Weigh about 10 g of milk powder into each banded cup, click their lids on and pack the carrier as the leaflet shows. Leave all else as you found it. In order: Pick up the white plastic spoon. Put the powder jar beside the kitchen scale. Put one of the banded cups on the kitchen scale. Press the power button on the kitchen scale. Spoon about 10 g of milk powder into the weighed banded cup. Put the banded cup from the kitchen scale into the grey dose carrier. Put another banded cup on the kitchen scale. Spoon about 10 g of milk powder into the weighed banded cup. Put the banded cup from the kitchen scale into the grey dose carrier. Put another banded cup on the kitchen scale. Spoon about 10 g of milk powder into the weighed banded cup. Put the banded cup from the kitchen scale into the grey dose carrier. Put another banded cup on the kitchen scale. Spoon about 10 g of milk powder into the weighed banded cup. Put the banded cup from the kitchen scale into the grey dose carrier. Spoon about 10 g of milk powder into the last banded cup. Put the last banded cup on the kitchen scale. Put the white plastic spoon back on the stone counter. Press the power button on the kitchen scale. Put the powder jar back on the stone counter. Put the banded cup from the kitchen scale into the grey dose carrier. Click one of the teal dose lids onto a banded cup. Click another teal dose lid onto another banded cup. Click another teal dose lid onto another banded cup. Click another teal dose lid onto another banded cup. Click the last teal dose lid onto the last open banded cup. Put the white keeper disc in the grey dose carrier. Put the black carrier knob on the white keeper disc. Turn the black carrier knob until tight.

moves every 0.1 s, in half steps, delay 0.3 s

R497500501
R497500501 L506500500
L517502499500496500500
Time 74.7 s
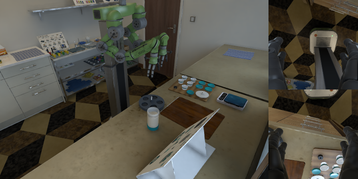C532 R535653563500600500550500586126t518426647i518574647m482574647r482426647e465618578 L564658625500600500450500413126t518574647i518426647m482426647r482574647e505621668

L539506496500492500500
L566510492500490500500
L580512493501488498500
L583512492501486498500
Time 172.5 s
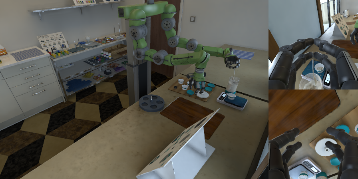C532 R605659496500600500482500598058t518463647i518537646m482537647r482464646e544610541 L681629524473500404406523526000t518507646i518494646m482493646r482508647e628613616

L482514503492498461500
L477512507491500459500
L474512508489500458500
L474514508489500458500
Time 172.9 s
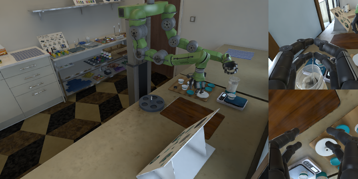C532 R605659496500600500482500598058t518463647i518537646m482537647r482464646e544610541 L679638524474500403412541524000t518507646i518494646m482493646r482508647e627617616

L469512511489502458500
L462510513489502456500
L460510514488500454500
L459508516485500451500
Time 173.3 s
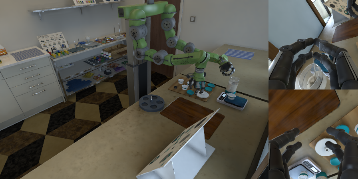C532 R605659496500600500482500598058t518463647i518537646m482537647r482464646e544610541 L674641526474500404430568520000t518507646i518494646m482493646r482508647e622622618

L459500516485502449500
L463486511487502451500
L460478489491500465500
L453478463494500479500
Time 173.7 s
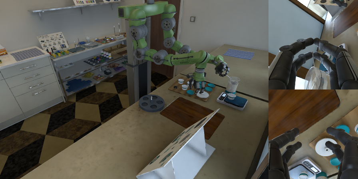C532 R605659496500600500482500598058t518463647i518537646m482537647r482464646e544610541 L665642529474500404460591512000t518507646i518494646m482493646r482508647e613629622

L446492440
L445512425499500502500
L451538425500500506500
L460560432502500507500
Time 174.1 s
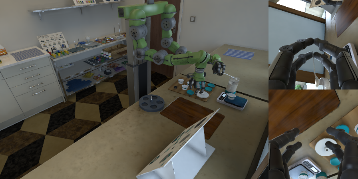C532 R605659496500600500482500598058t518463647i518537646m482537647r482464646e544610541 L656639522474501404477597507000t518507646i518494646m482493646r482508647e606631621

L467568441502500507500
L474558451503500511500
Re503498499 L493518470508498528500e509504478
L511476485514498547500
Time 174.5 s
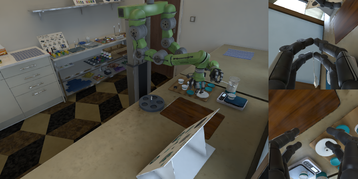C532 R605659496500600500482500598058t518463647i518537646m482537647r482464646e544610541 L647650507473500404473596508000t518507646i518494646m482493646r482508647e605632615

L523454493516500554500
L529450495514500553500
L534452492514500553500
L542456489516500554500
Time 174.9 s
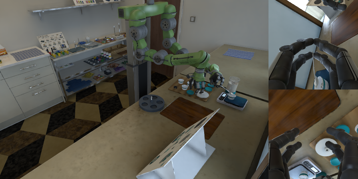C532 R605659496500600500482500598058t518463647i518537646m482537647r482464646e544609542 L649649502473500404446583515000t518507646i518494646m482493646r482508647e608630611

L546460488516500554500
L546468488515498551500
L539476490511498544500
L531482496508498532500
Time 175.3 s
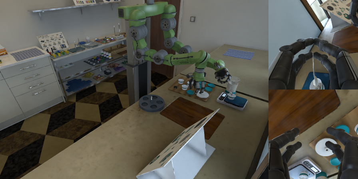C532 R605659496500600500482500598058t518463647i518537646m482537647r482464646e544609541 L658639499473500404418553523000t518507646i518494646m482493646r482508647e615622607

L519478506505496516500
L509466516501494504500
L511446529500488500500
L518424542500484500500
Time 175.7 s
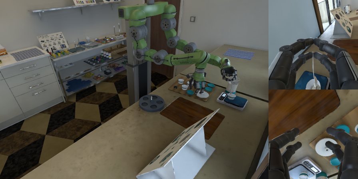C532 R605659496500600500482500598058t518463647i518537646m482537647r482464646e544609542 L665635498474500403408529525000t518507646i518494646m482493646r482508647e621616604

L526420555500482500500
L534428562499482502500
L540450570499482502500
L541472573499482502500
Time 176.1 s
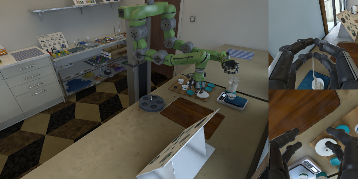C532 R605659496500600500482500598058t518463647i518537646m482537647r482464646e544609541 L670621507485501401405529514000t518507646i518494646m482493646r482508647e615616612

L531488559499486504500
L518496540499492502500
L506500519
hold
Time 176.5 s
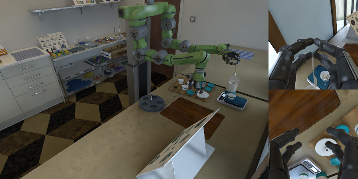C532 R605659496500600500482500598058t518463647i518537646m482537647r482464646e544609541 L679614521498501400404526502000t518507646i518494646m482493646r482508647e612616620

L497500501
hold
hold
L497512497499500502500
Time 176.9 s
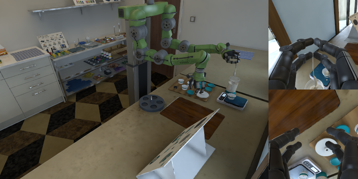C532 R605659496500600500482500598058t518463647i518537646m482537647r482464646e544609541 L680614523499501400404526501000t518507646i518494646m482493646r482508647e611616621

L498532493499498504500
L498554493499498504500
L499570496499500504500
L499576497
L496574499500500500500
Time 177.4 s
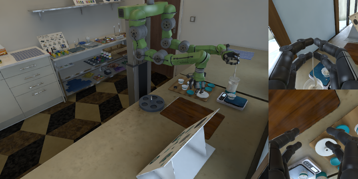C532 R605659496500600500482500598058t518463647i518537646m482537647r482464646e544609541 L680619522500500400403524500000t518507646i518494646m482493646r482508647e612618620

L492554499501500485500
L487530500501500471500
L483516501500498462500
L478512501499498458500
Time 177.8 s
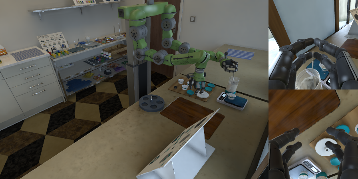C532 R605659496500600500482500598058t518463647i518537646m482537647r482464646e544609541 L681635521499499400403524500000t518507646i518494646m482493646r482508647e613622620

L475512500500500456500
L472514501500500456500
L467512504500500456500
L461506504501500454500
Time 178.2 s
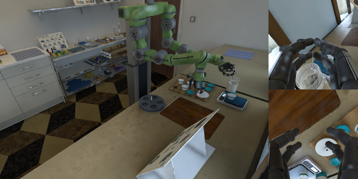C532 R605659496500600500482500598058t518463647i518537646m482537647r482464646e544609541 L677639522500499400414551500000t518507646i518494646m482493646r482508647e609626621

L456506504502500450500
L454508504501500448500r500495498
L458498505499502447500
L461486504499502451500
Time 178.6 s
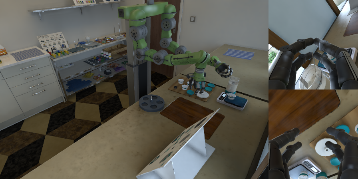C532 R605659496500600500482500598058t518463647i518537646m482537647r482464646e544609541 L670642522500500400437578500000t518507646i518494646m482493646r482508647e602630623

L457474490499506464500
L451472471499510478500
L448488455501516492500
L446512446502518501500
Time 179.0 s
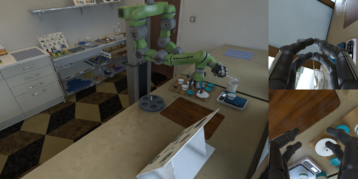C532 R605659496500600500482500598058t518463647i518537646m482537647r482464646e544609541 L661641522499500400470595500000t518507646i518494646m482493646r482508647e596633626

L457540446501520504500
L468560451500520506500
L477568456499518508500
L483560463503516511500
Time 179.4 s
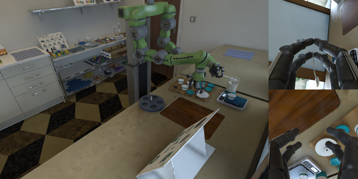C532 R605659496500600500482500598058t518463647i518537646m482537647r482464646e544609541 L650641512488500401475597503000t518507646i518494646m482493646r482508647e598633621

L497520476508512528500
L513474487513504544500
L523454493515500551500
L527450494514500553500
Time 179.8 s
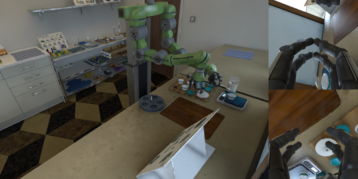C532 R605659495500600500482500598058t518463647i518537646m482537647r482464646e544609541 L646653503474499403464593509000t518507646i518494646m482493646r482508647e606631612

L534452492514500553500
L543454491516500554500
L548460489515500556500
L549466487514500553500
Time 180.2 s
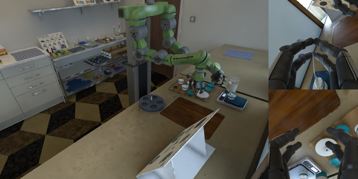C532 R605659496500600499482500598058t518463647i518537646m482537647r482464646e544609541 L651645501474499403434574517000t518507646i518494646m482493646r482508647e611625609

L539476490511500544500
L531480496508500532500
L519478506505496516500e511490499
L509466516503492505500e491506514
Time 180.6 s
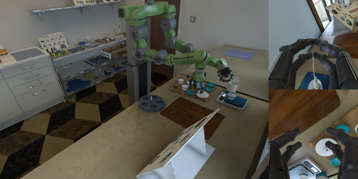C532 R605659496500600500482500598058t518463647i518537646m482537647r482464646e544609541 L662637498474499404411540524000t518507646i518494646m482493646r482508647e620616604

L511446531500488500500
L518426542500484500500
L527422553500482500500
L534428564499482502500
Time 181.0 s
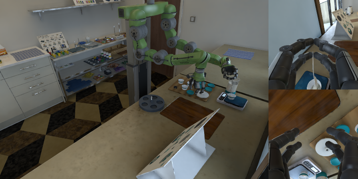C532 R605659496500600500482500598058t518463647i518537646m482537647r482464646e544609542 L667629501479500402406529520000t518507646i518494646m482493646r482508647e618615607

L539450572499482504500
L541472573499482504500
L531490559499486502500
L518496540500492500500
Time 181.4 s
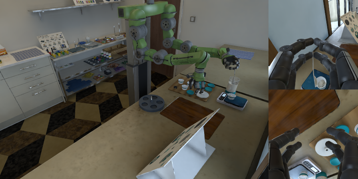C532 R605659496500600500482500598058t518463647i518537646m482537647r482464646e544609541 L673616512491500400404527509000t518507646i518494646m482493646r482508647e613614617

L506498519
L500500506
hold
hold
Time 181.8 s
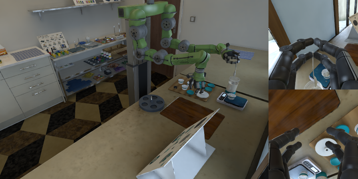C532 R605659496500600500482500598058t518463647i518537646m482537647r482464646e544609541 L680614523500500400403526500000t518507646i518494646m482493646r482508647e611615621

hold
L496512505499500502500
L497532508499500504500
L497554508501500504500
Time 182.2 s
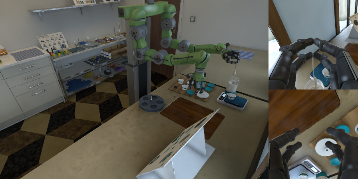C532 R605659496500600500482500598058t518463647i518537646m482537647r482464646e544609541 L680614523500500400403526500000t518507646i518494646m482493646r482508647e611615621

L498570506
L497578503499500502500
L496576501
L493554502500500487500
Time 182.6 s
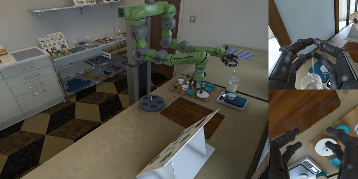C532 R605659496500600500482500598058t518463647i518537646m482537647r482464646e544609541 L680628525500500400403523500000t518507646i518494646m482493646r482508647e611618622

L489534503501500473500
L484518503502500463500
L478514501501500458500
L475512500500500456500
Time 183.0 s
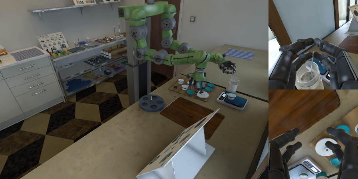C532 R605659496500600500482500598058t518463647i518537646m482537647r482464646e544609541 L680638525500499400405532500000t518507646i518494646m482493646r482508647e612623621

L473514499500500456500
L469508498500500456500
L461502497501500454500
L455502496499500451500
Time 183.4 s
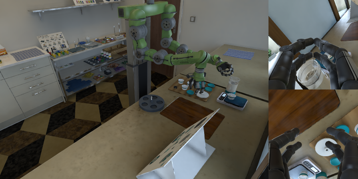C532 R605659496500600500482500598058t518463647i518537646m482537647r482464646e544609541 L675641525500500400421561500000t518507646i518494646m482493646r482508647e608626623

L455504496499500447500
L459496497499500447500
L460488493500500449500
L458476482500506462500
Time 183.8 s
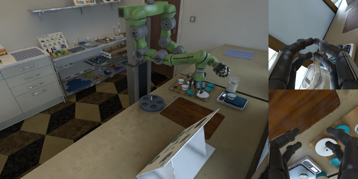C532 R605659496500600500482500598058t518463647i518537646m482537647r482464646e544609541 L667642524500500400448586500000t518507646i518494646m482493646r482508647e600630625

L452472467499510477500
L446486453501514492500
L445510444501518503500
L455538445501520504500
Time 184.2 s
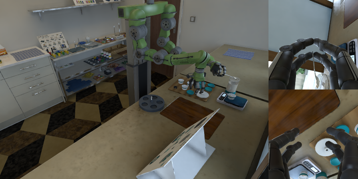C532 R605659496500600500482500598058t518463647i518537646m482537647r482464646e544609541 L657638520497500400475597501000t518507646i518494646m482493646r482508647e595631626

L468560451501520504500
L477570456500520506500
L484562461501518511500
L496520473506510527500
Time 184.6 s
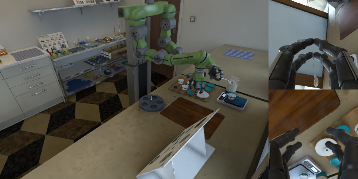C532 R605659496500600499482500598058t518463647i518537646m482537647r482464646e544609541 L647646508483500402474596505000t518507646i518494646m482493646r482508647e600632619

L513476487513504544500
L523454495516502552500
L528450497516500554500
L534452492514500553500
